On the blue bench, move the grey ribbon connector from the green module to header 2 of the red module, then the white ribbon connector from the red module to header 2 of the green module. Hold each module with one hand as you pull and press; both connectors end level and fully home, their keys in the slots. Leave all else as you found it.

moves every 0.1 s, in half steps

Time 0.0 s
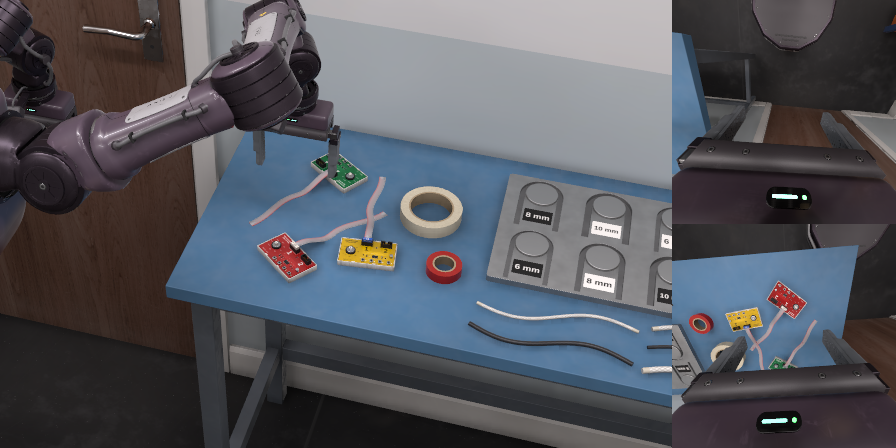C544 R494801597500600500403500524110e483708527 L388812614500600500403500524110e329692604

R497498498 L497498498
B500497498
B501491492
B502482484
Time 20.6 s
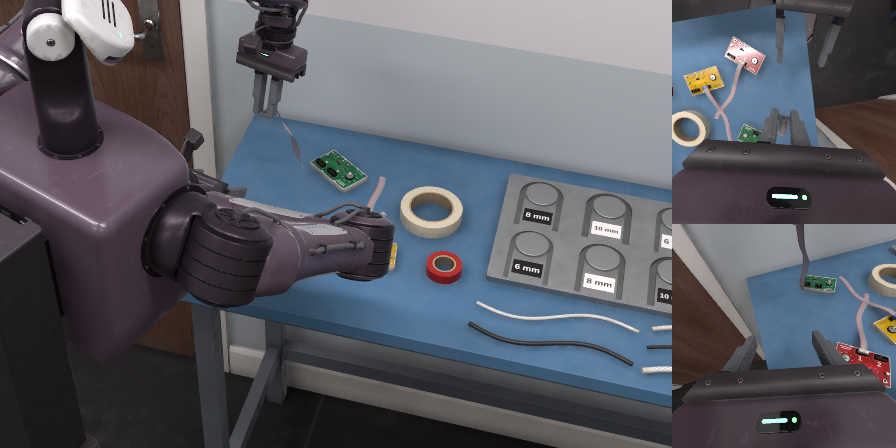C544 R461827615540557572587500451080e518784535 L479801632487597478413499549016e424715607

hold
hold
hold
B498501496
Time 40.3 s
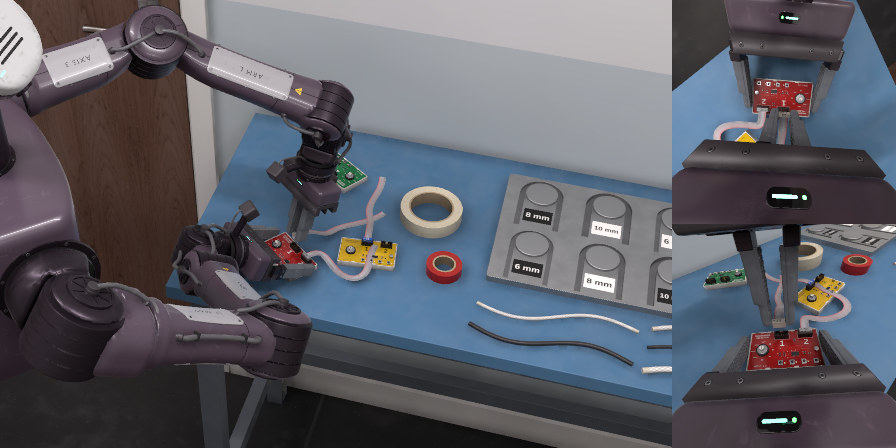C544 R493847595570550551559500419099e488785491 L494840597479597486442499581016e439742598

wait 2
L495500494
hold
L495498496
hold
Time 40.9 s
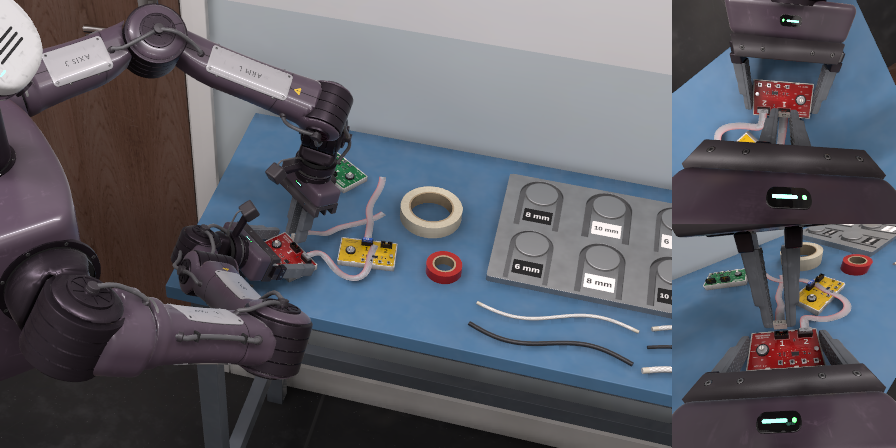C544 R493847595570550551559500419099e488785491 L494840596479597486442499581016e439741598

hold
R500498497500500500500
hold
hold
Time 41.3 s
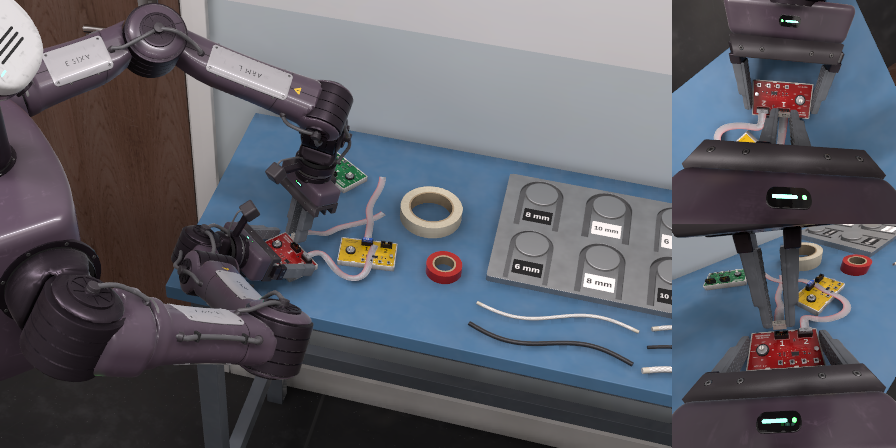C544 R493847595570550551559500419099e488785491 L494840596479597486442499581016e439741598

hold
hold
R498498499500500500511
hold
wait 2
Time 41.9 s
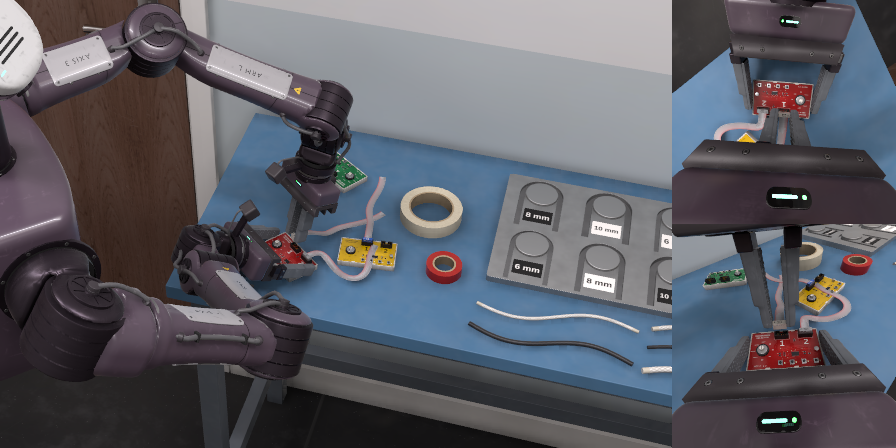C544 R493847595570550551559500419106e488785491 L494840596479597486442499581016e439741598

hold
hold
R495498496 L497496498
R493498492 L497492498
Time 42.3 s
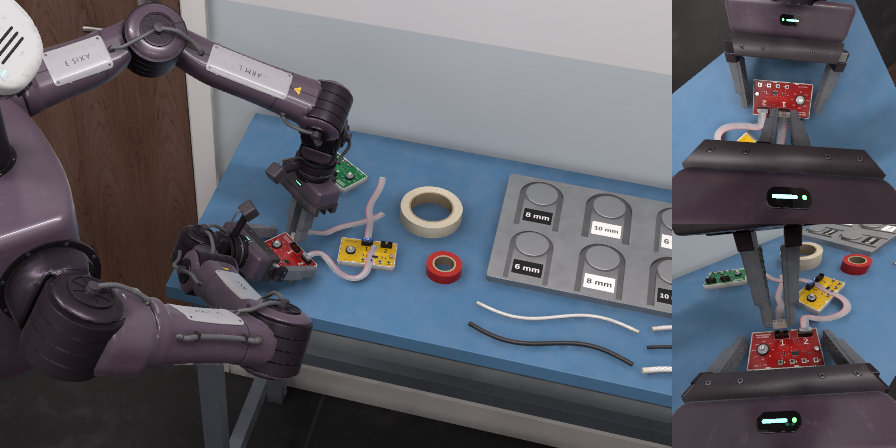C544 R493847595570550551559500419110e488785491 L494839596479597486442499581016e439741598

R487492488499500502500 L498480496
R479482482 L496468495
R471468476 L495452496
R466454472 L497436498
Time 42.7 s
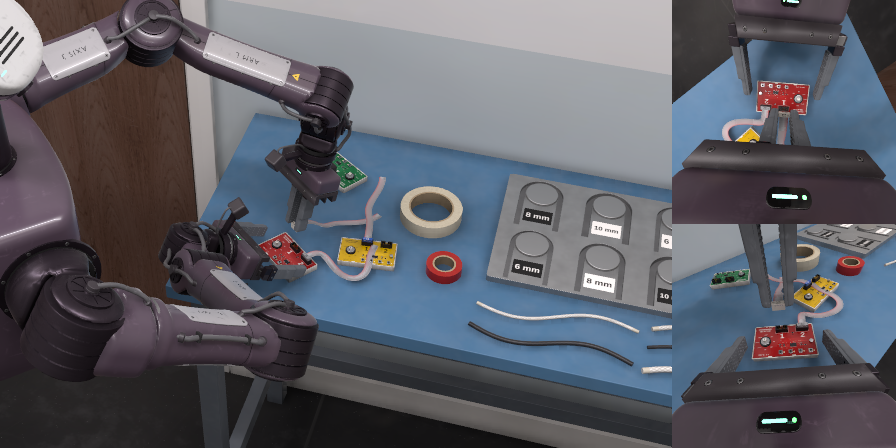C544 R488842591570551551559500419110e490784489 L494831596479597486442499581016e438737599

R467450471500498500500 L500430497500508497500e498458493
R477450471497496500500 L502432497496520495500e498448486
R495460474493490502500 L510444497494536491500e500454483
R514472478492484504500 L515458496495552486500
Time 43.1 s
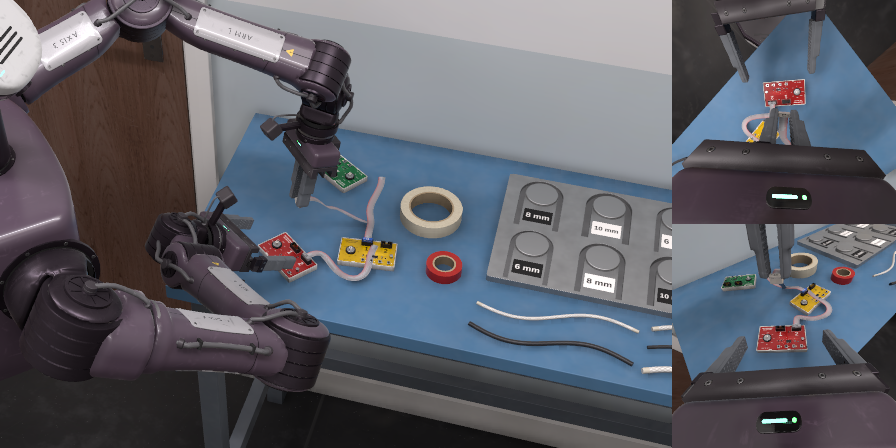C544 R484833585566554553564498423110e494782483 L496817596482597487460505592016e436726599

R530484483492480504500 L521472495495564484500
R541490485492476504500 L524482495493572482500
R544494488491472506500 L525486496494578481500
R547496487491472506500 L524486495494580481500e503496492
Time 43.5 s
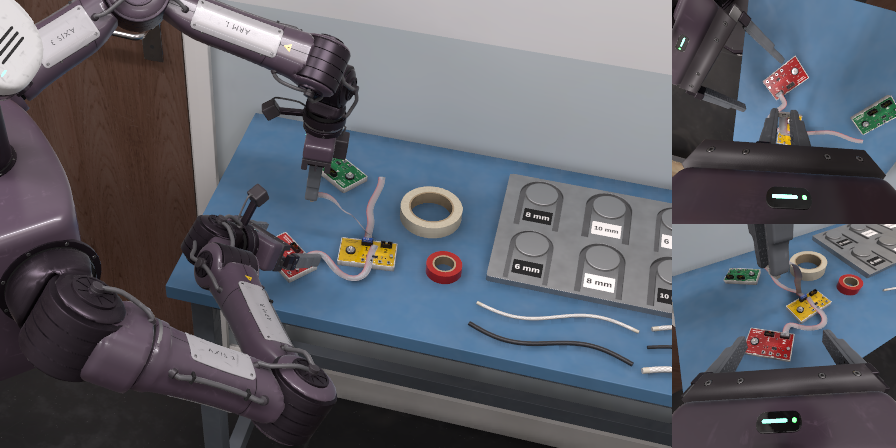C544 R492831583554559560576496435110e495786467 L501814595488599490509511599016e435720597

R547496487492474504500 L522486497497580480500e504504498
R544494488493472502500 L524488498500580483500e502504497
R544494488493472502500e502498464 L524486498502580484500e507502490
R547494487492472504500 L525486496502580484500e508504493
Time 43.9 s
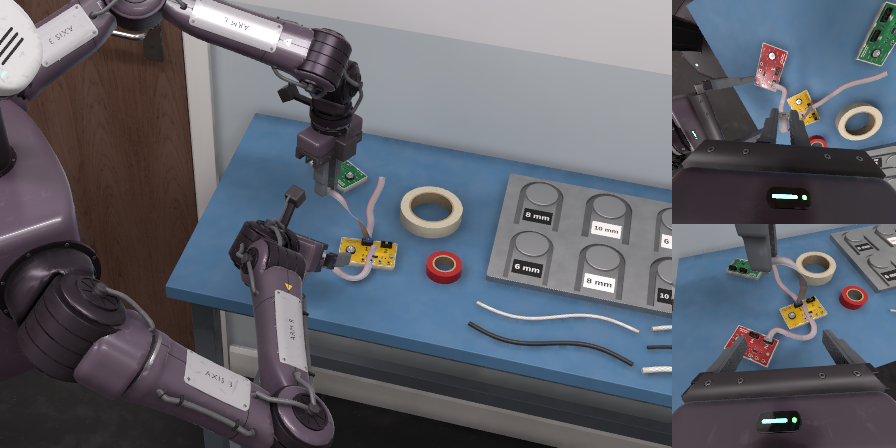C544 R504830580538565566589495455110e495788456 L507811595497600494571506570016e435720596

R545494486494472505500 L525486496503580485500e506502492
R545492486495472504500 L524486498505582486500e506502492
R545494486496472502500 L524486498508582486500e506500492
R547492487498472503500 L524486498510580487500e506500492
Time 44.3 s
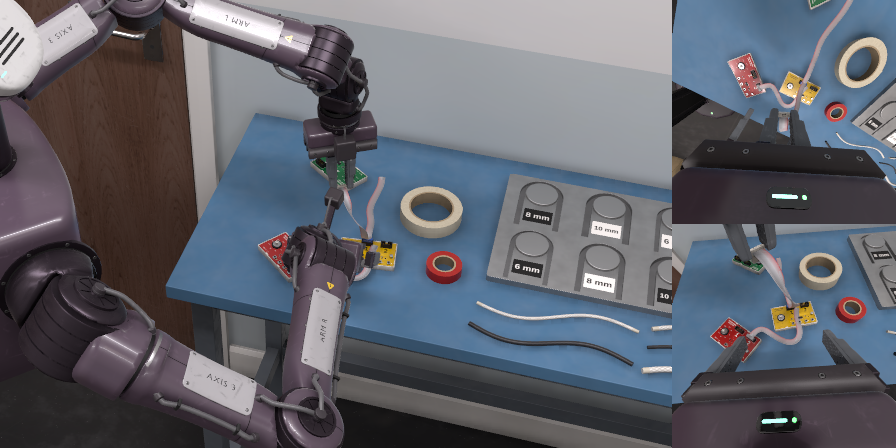C544 R515829577521568570597496475110e498783451 L513808594505600498599495515016e435719596

R544492488498472503500 L522486497511580488500e506502492
R544492488498472503500 L524484498511580488500e506500492
R542494486499470502500 L524486498513580490500e507500490
R545492486499470502500 L523486499516582489500e508498489
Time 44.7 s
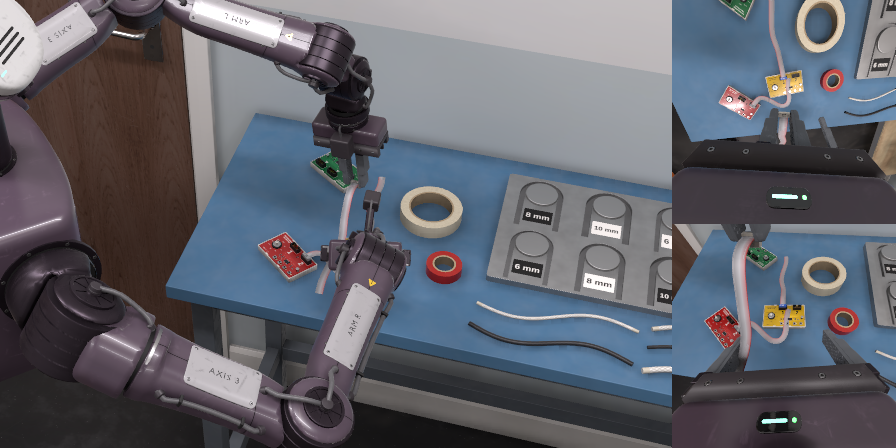C544 R525828574503569572600498498110e501777451 L520805594513599502588489454016e435718595

R543492485500472503500 L522486497517580490500e507502490
R542490486500472503500 L524484498519580491500e508502489
R540492487502474501500 L521486498519574494500e508504489
R536492489502478501500 L518488499518564493500e507500490
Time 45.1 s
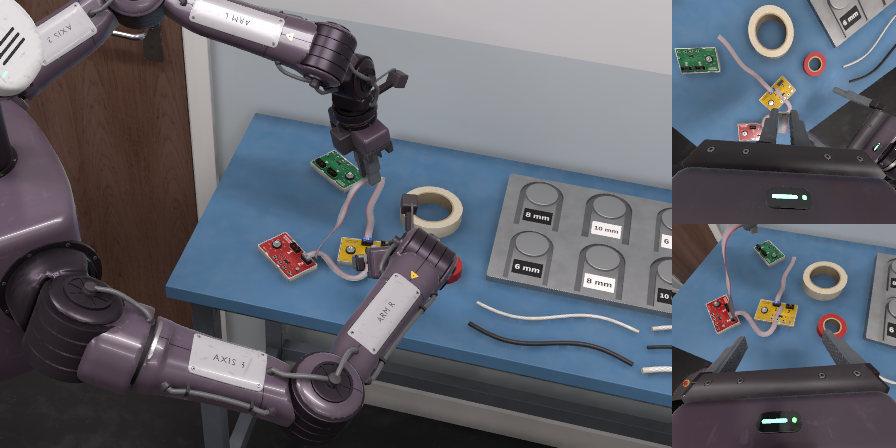C544 R535826571487568572598500518110e504771456 L525802593521598506548495412016e436717593

R526494492502482501500 L513490500514550495500e506506495
R516494495502488501500 L507492500510534497500e508510496
R507496498500494500500 L500496500506520499500
R501498498
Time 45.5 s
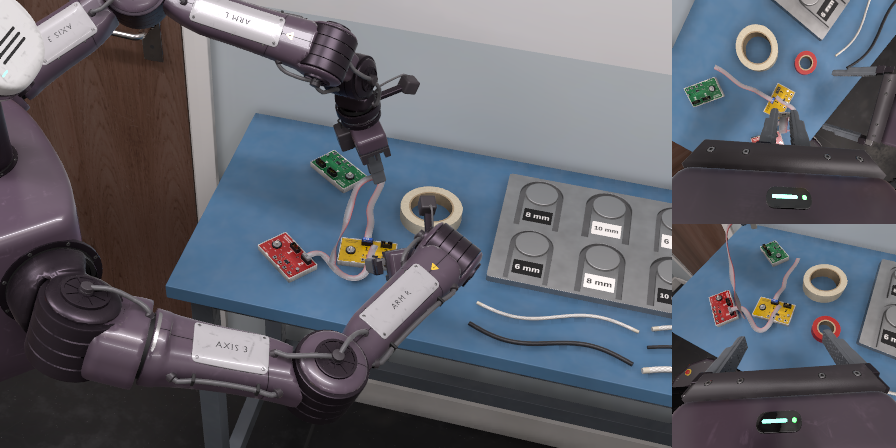C544 R539825570481567571597500526110e505768461 L527801593524597507527500404016e436716593

L496498499
R496500499500500500500
R496498499
hold
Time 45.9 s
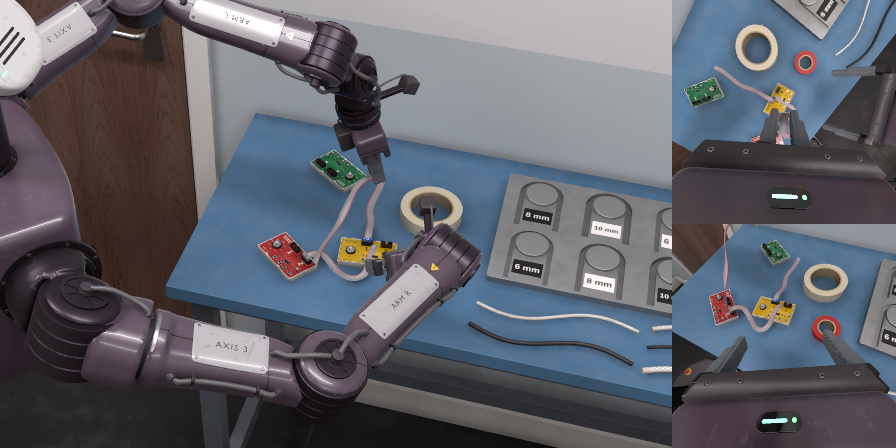C544 R539825570481567571597500526110e505768461 L527801593524597507527500404016e436716593

hold
hold
R494498501 L496498502
hold
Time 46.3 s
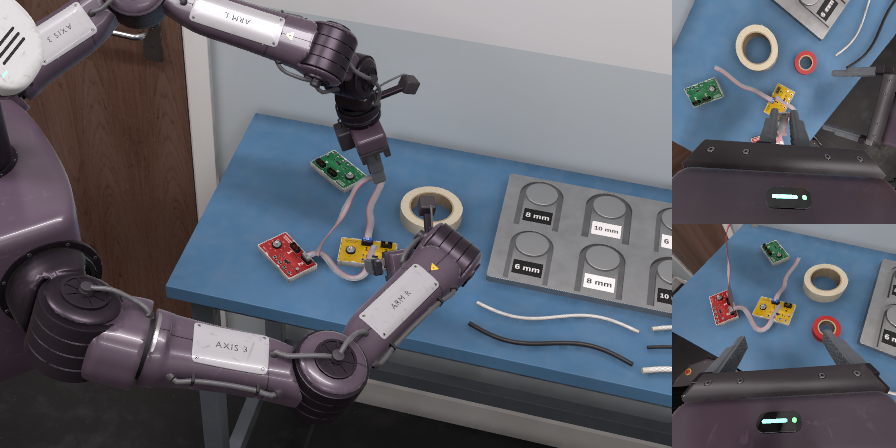C544 R539825570481567571597500526110e505768461 L527801593524597507527500404016e436716593

hold
L494498501
hold
R496496499
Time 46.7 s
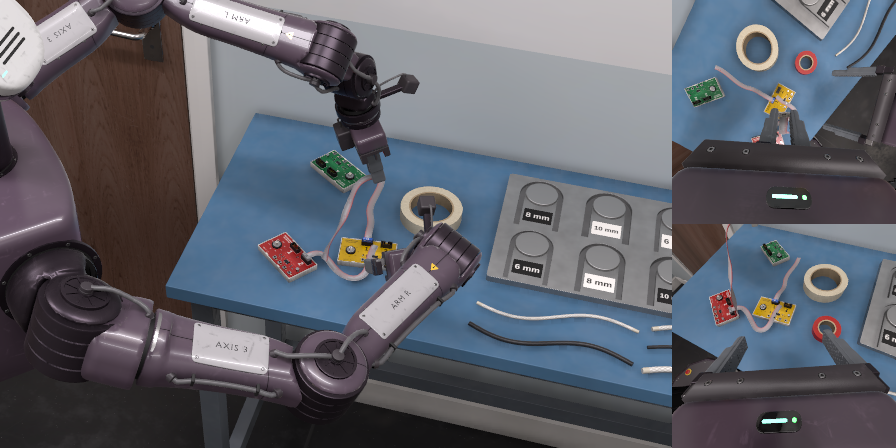C544 R538825570481567571597500526110e505768461 L527801593524597507527500404016e436716593

hold
B503499505
B508497518
B516494534
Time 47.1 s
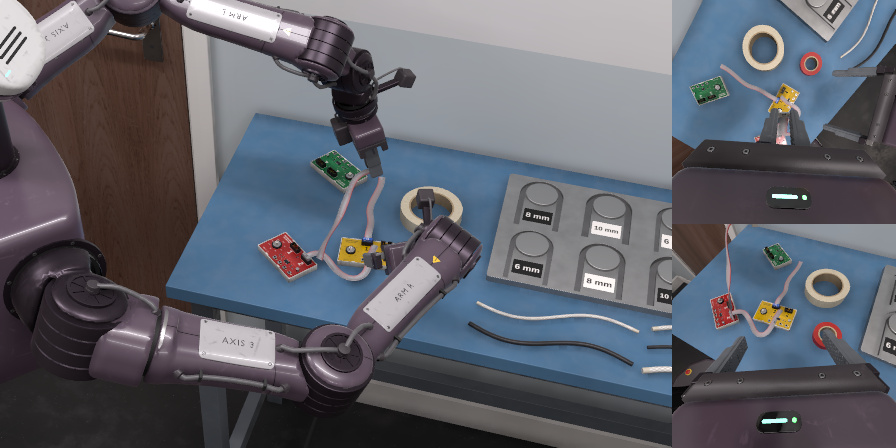C544 R538825573479567571596500528110e507768464 L526801596524597508529500404016e435716594

R499502504 B523491548
B528490558
B531489565
B533489569
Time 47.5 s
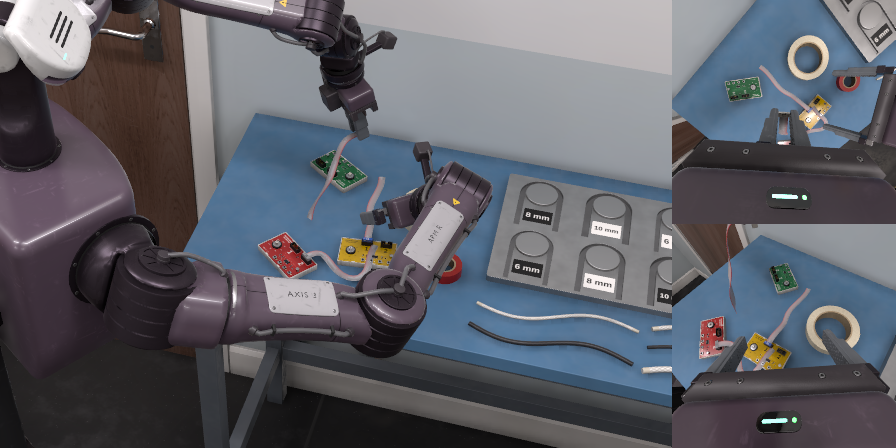C544 R535826605466567565589500546110e523768488 L519802625522597512547500412016e431717603

B532489569
B530490563
B526491554
B520493542
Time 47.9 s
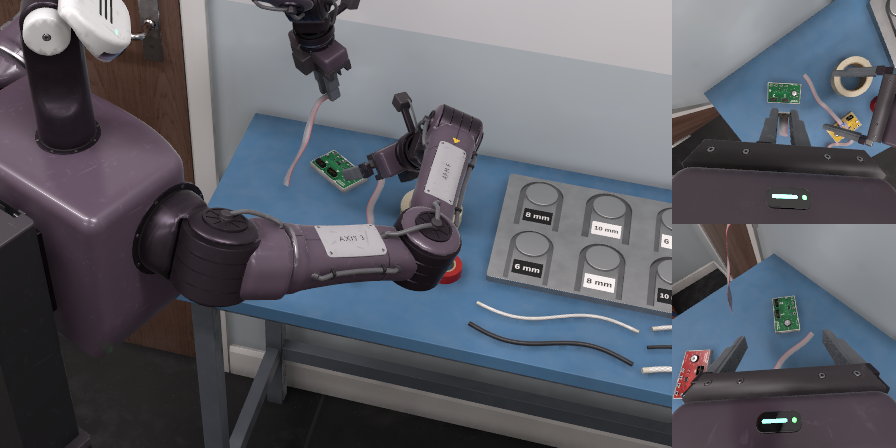C544 R526825633454568558579500562110e537768516 L507801650519597515562500422016e423716613

B512496528
B505498512
hold
hold
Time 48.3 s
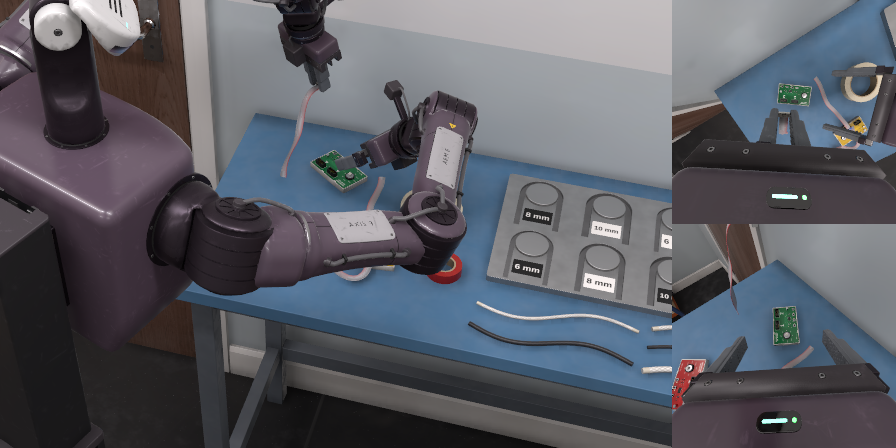C544 R523825637453568556576500564110e540768524 L503801654519597516565500424016e420716615

hold
hold
hold
hold
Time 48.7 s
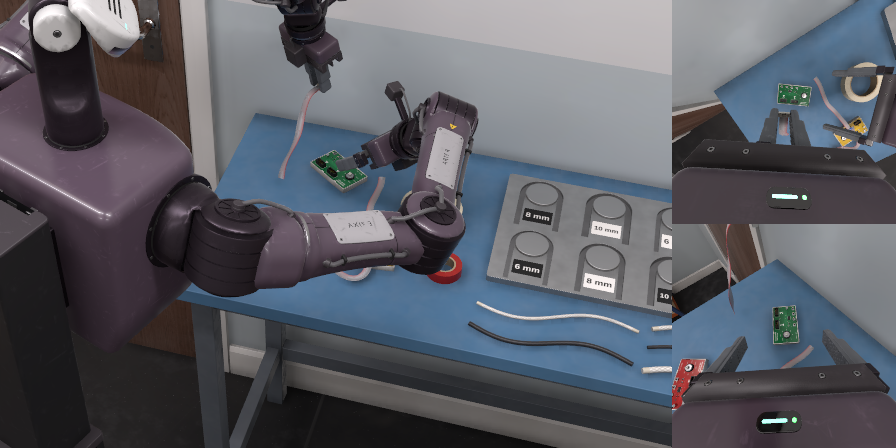C544 R524825637452567556577500564110e539768524 L504801654519597516565500424016e421716614

hold
hold
hold
hold
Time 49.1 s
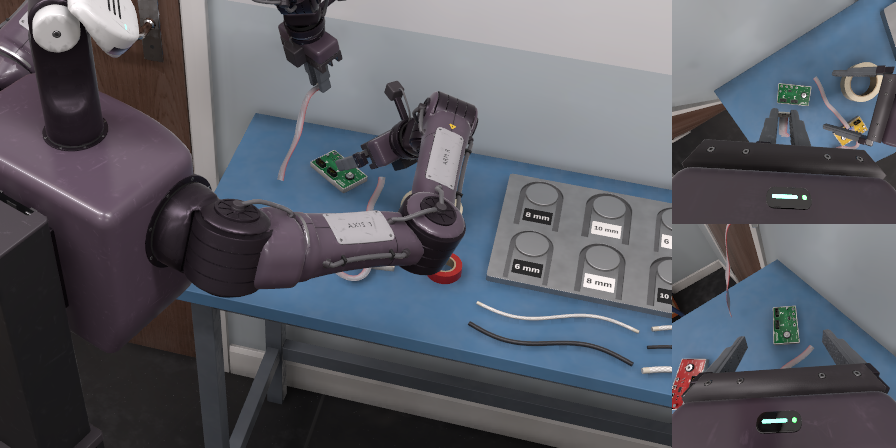C544 R524825637453567557577500564110e539768524 L503801654519597516565500424016e420716615

hold
hold
hold
hold
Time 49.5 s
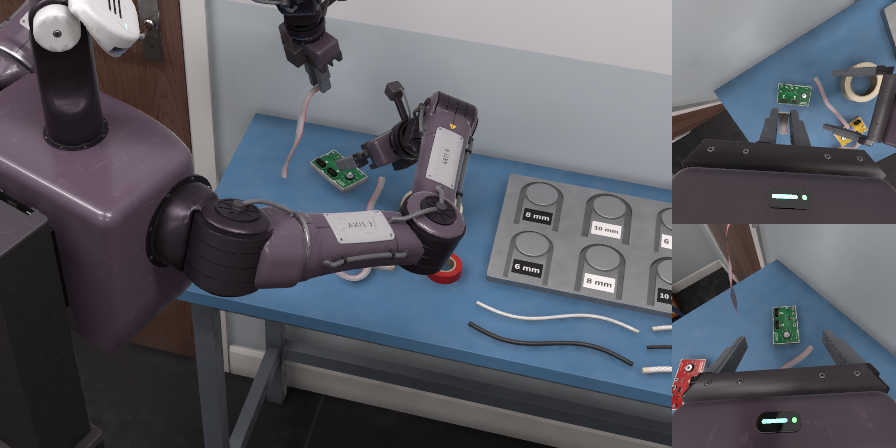C544 R524825637452567556577500564110e539768524 L504801654519597516565500424016e421716615

R496500499500500500470 L497506498
R494506501 L497516498
R491512506 L496530499
R490516507 L496542499
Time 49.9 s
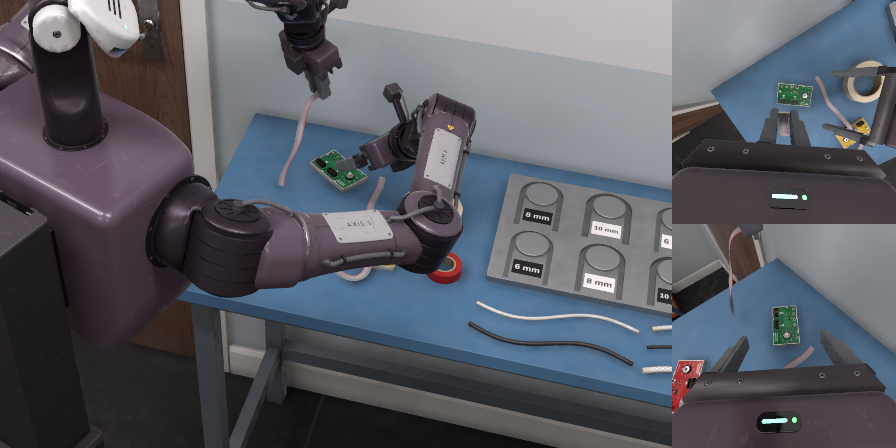C544 R523827638452567556576500564104e539768526 L504805654519597516565500424016e421718615

R487522510 L498556499
R486526512 L498564499501502498500
R483528513 L497568498e512554511
R486528512 L496570499e510558510
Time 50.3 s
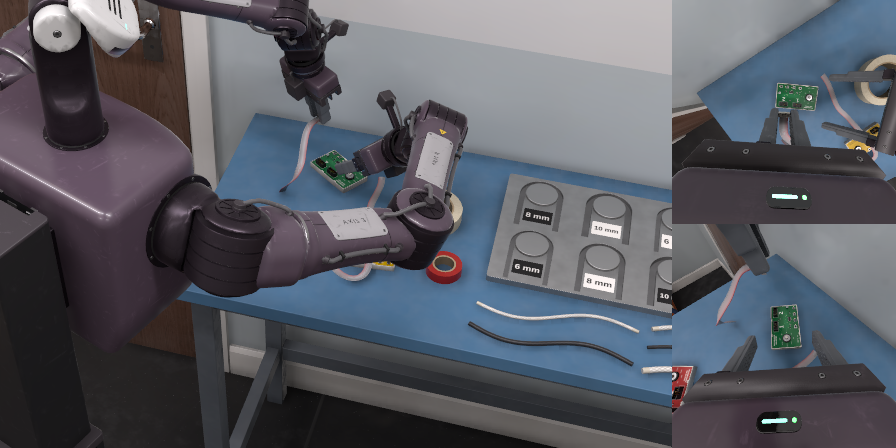C544 R521833641452567556576500565080e536770529 L504819654519597517564500423016e422727618

R486528512 L497570498
R484526511502502501500 L497566498
R486524509 L498556496
R488520506 L498546496
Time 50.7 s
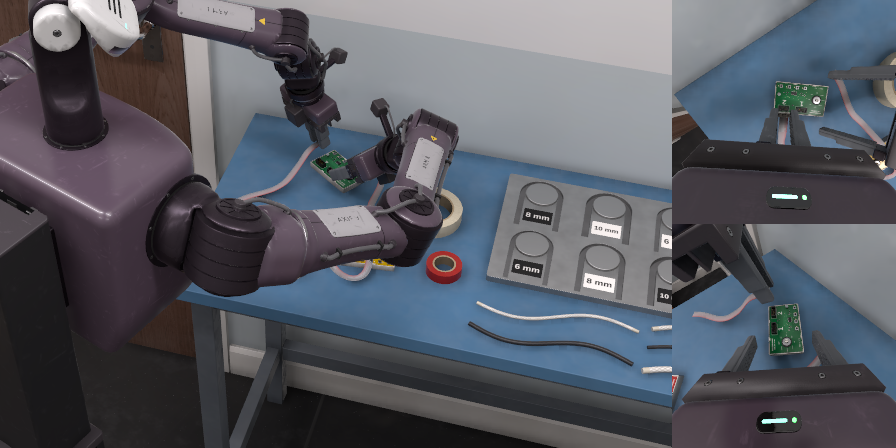C544 R518840644452567557577500564080e532772533 L504835653519597516564500423016e424736618

R492512504 L497532498500502500500e508534499
R493506502 L497518500e507532500
L497508498
hold
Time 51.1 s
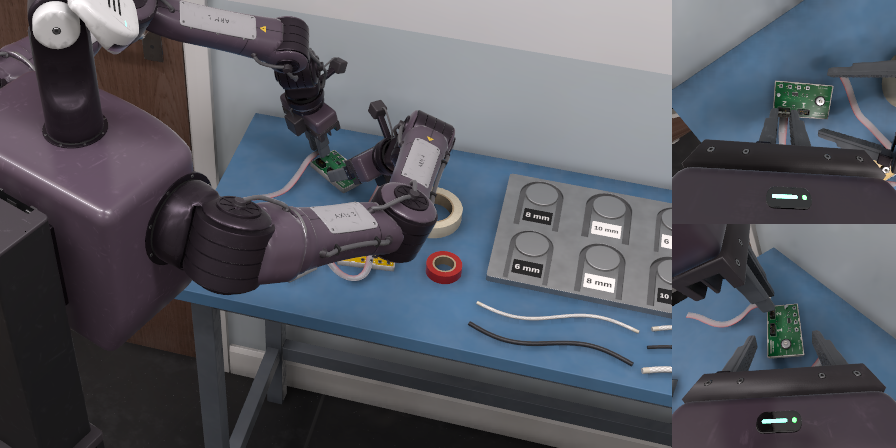C544 R517841645452567557577500564080e531772534 L504839654519597516564500423016e425741618

hold
hold
R497498498
hold
R496500499 L496500499
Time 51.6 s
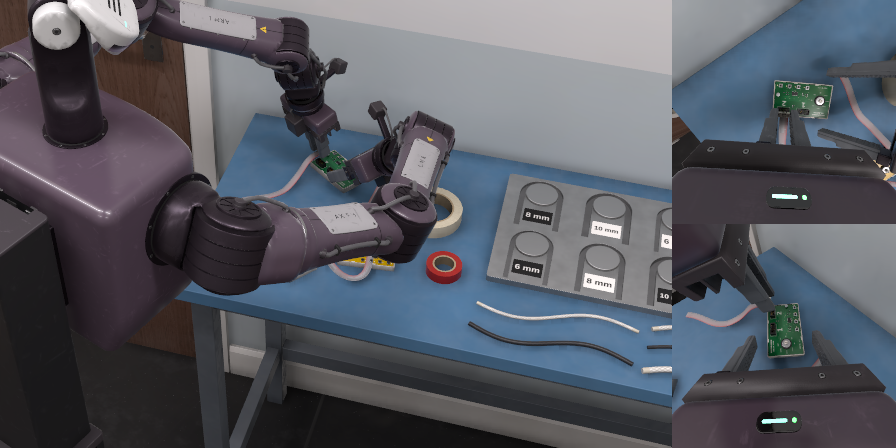C544 R517841645452567557577500564080e531773534 L504839653519597516564500423016e425741618

R494502501 L497500500
R492506504501500498500 L497504500
R490512507 L498506499
R486516509 L497506498
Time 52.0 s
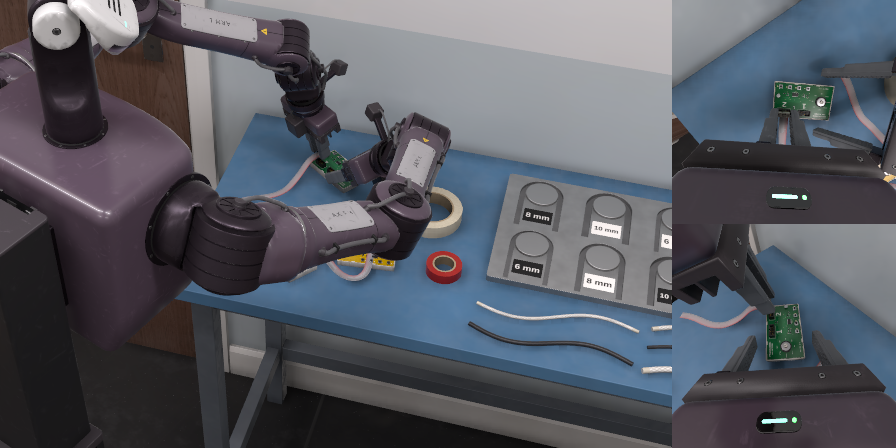C544 R516844647453567557577500564080e529773536 L504840654519597516564500423016e425742618

R484514511 L496504499
R486512509
R488510506
R491508506
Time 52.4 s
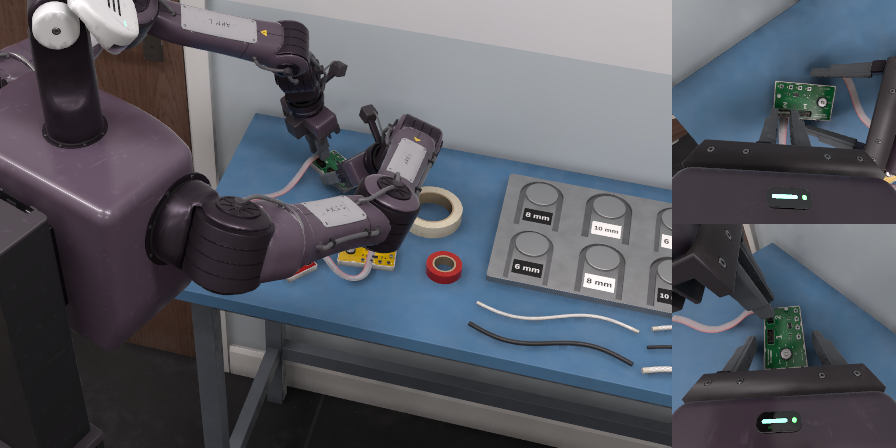C544 R514847649453567557577500564080e525774540 L504841654519597516564500423016e425742618

R492504501
R494500498
R495500496
hold
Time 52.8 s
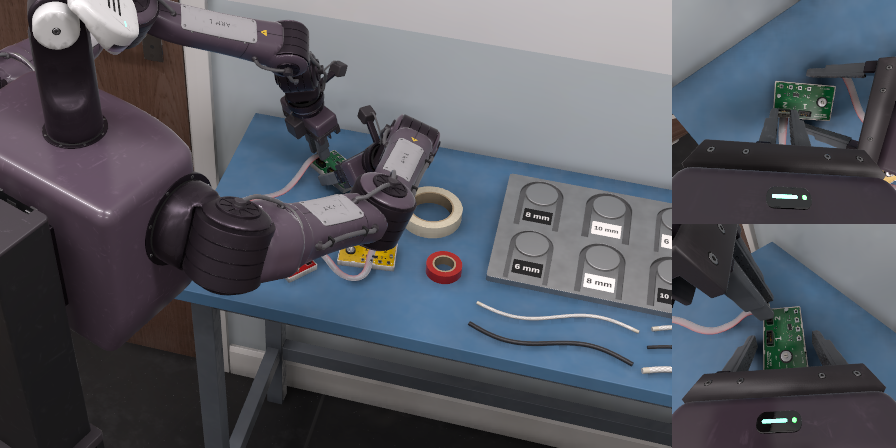C544 R513848650453567557577500564080e524774541 L504841654519597516564500423016e425742618

hold
hold
hold
R496496495
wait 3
R496498495500500500460
hold
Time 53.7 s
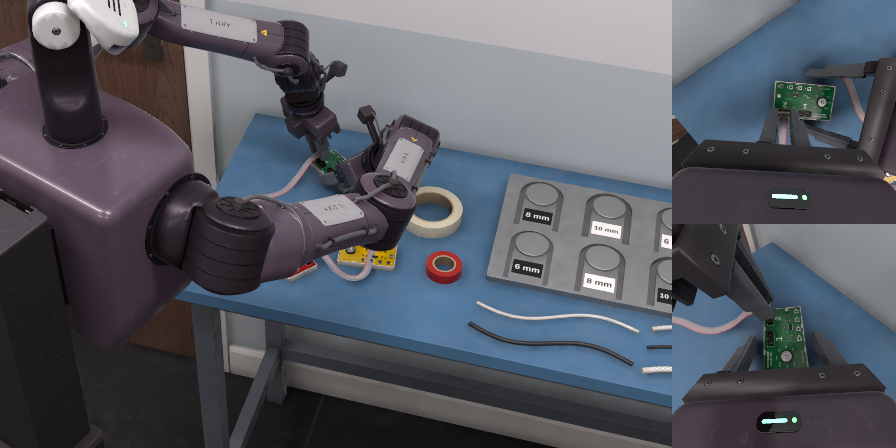C544 R513848650453567557577500564080e524774541 L504841654519597516564500423016e425742618

hold
hold
hold
hold
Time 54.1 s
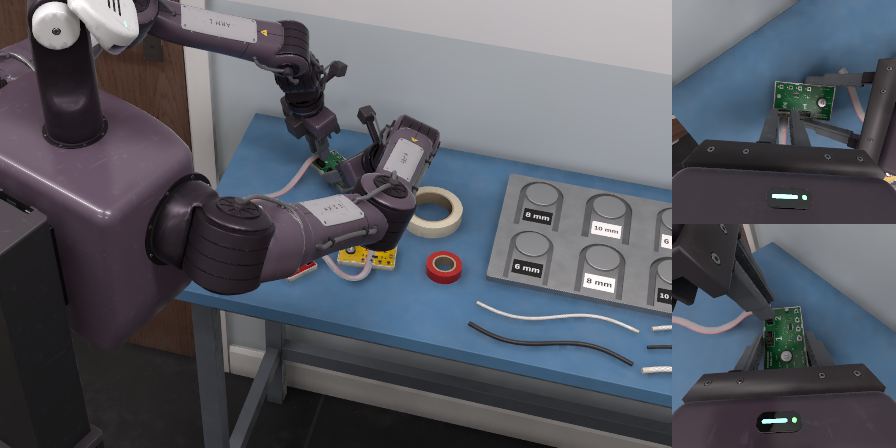C544 R513848650453567557577500564059e524774541 L504841654519597516564500423016e425742618

L497500498
hold
R496500495 L498502496
R496502495 L498504496
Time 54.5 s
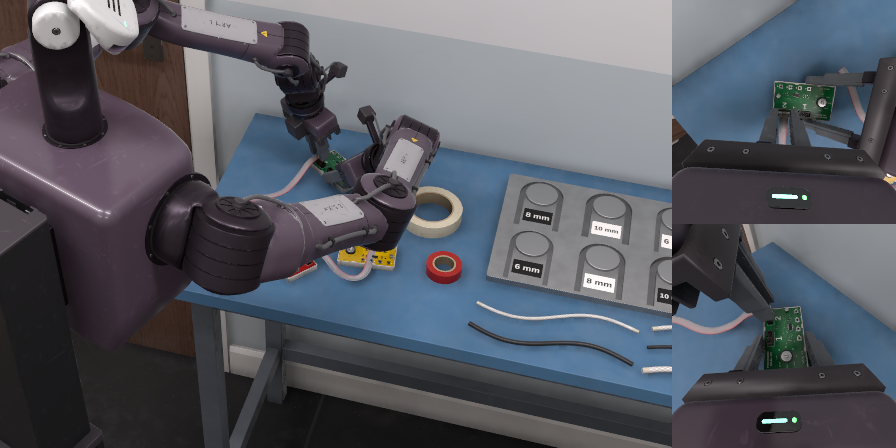C544 R513848650453567558577500564059e524774541 L504841654519597516564500423016e425743618

L497504498
R496504495 L497502498
hold
L498500499
L498500499498500499500
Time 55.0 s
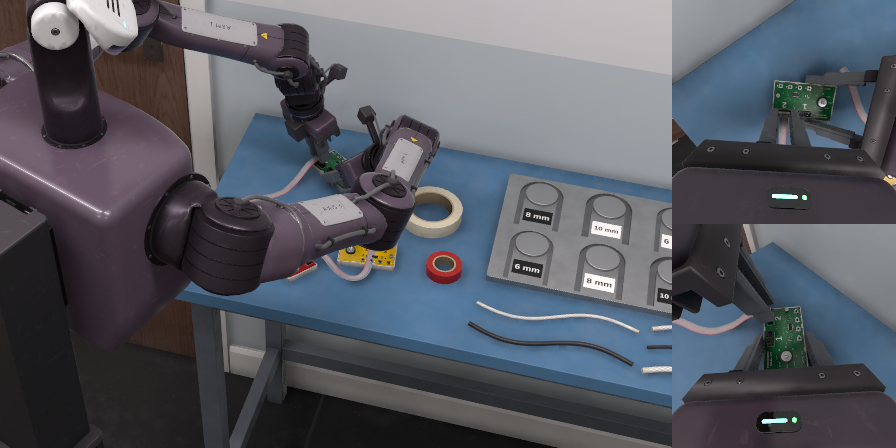C544 R513848650453567558577500564059e524774541 L504842654520597516564500423016e426743618

hold
hold
L497500498
L497500498502500501500
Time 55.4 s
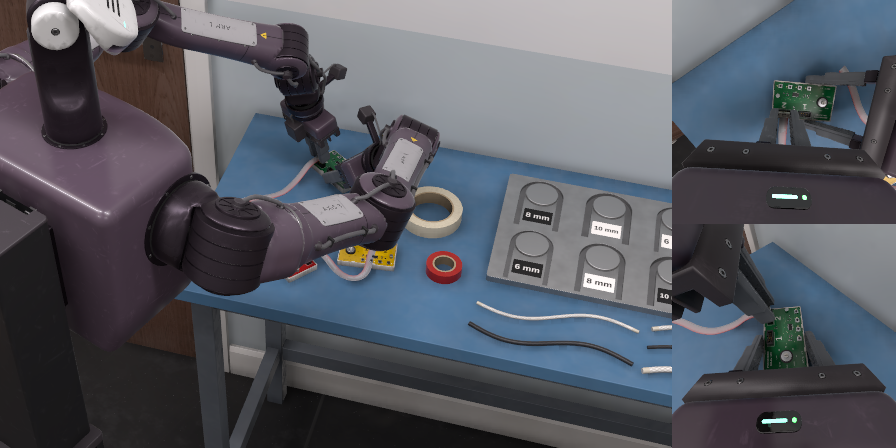C544 R513848650453567558577500564059e524774541 L504842654520597516564499423016e425743618

L497502498
L498502499
L496504499
L497506498
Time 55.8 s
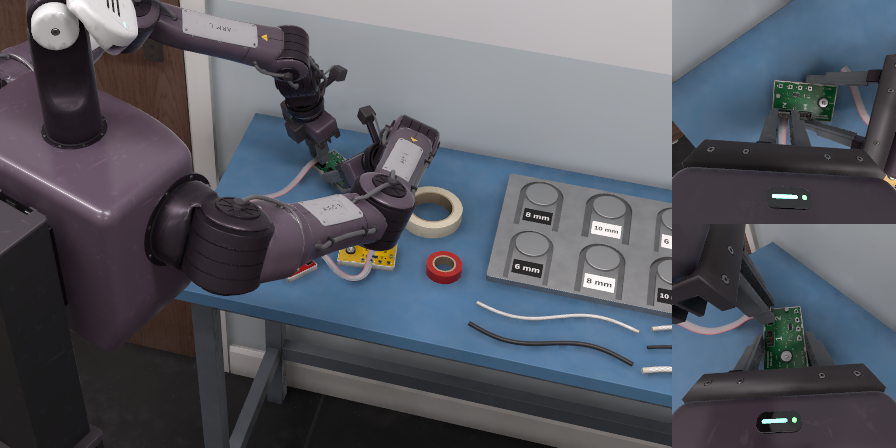C544 R513848650453567558577500564059e524774542 L504843654520597516564500423016e426744618

L497508498
L497510498
L497514498
L497518498
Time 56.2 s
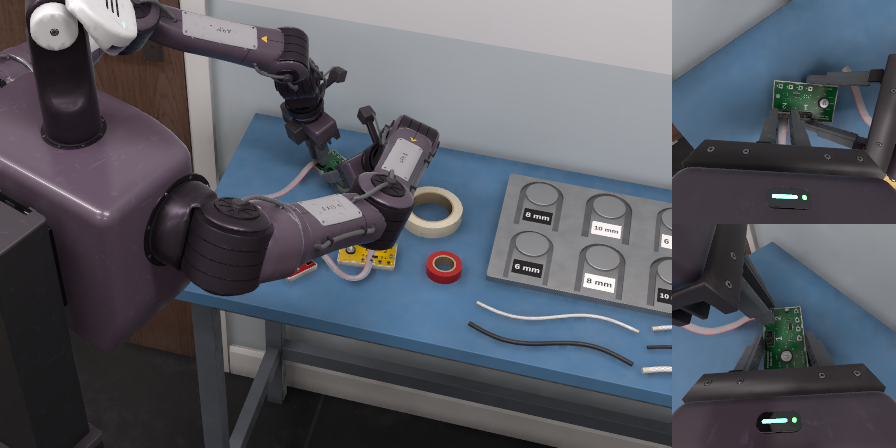C544 R513848650453567558577499564059e523774542 L504844654520597517564500423016e426744618

L497520498
L497524498
hold
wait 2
L497512498
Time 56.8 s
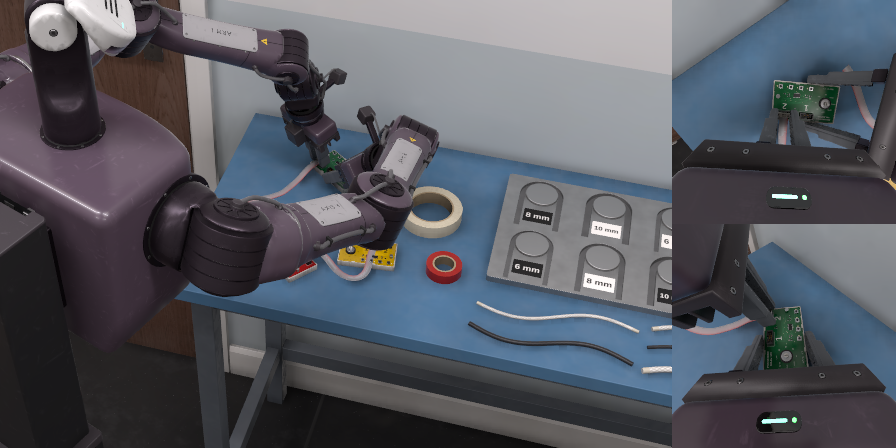C544 R513848650453567558577499564059e523774542 L504845654520597517564500423016e426745617

L497506498
L497500498
L497496498
hold
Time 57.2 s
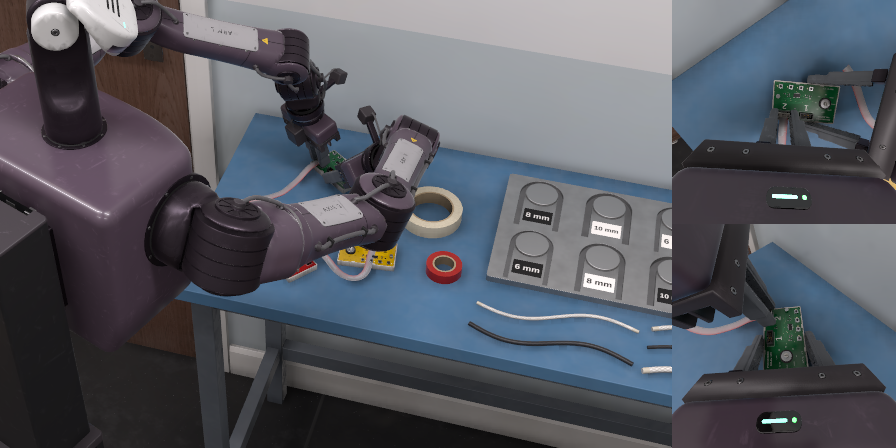C544 R513848650453567558577500564059e524774541 L504845654519597517564500423016e426745617

L497494498
hold
hold
R498496496 L497498498
hold
